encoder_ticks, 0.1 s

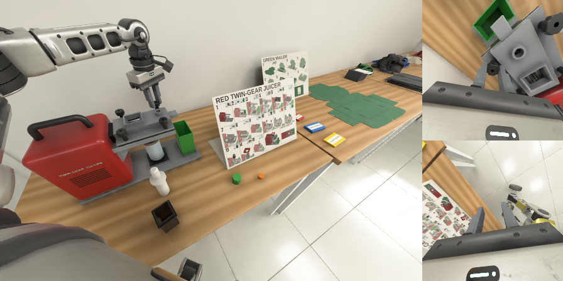R joints 128 64 -103 107 -67 105 109, 380 -300 357, 0 1 -100, -91 -42 0, 38. L joints 107 55 -105 77 -81 91 -77, 505 371 241, 0 0 -100, -99 15 0, 25. Torso joints 438. Base. Head 18 45. Camera 117 25 514, 67 22 -71, 31 -95 0
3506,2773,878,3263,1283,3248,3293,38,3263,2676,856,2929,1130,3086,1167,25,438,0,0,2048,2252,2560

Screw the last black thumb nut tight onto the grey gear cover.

3506,2773,878,3263,1283,3249,3293,38,3267,2676,849,2930,1133,3083,983,0,438,0,0,2048,2253,2560
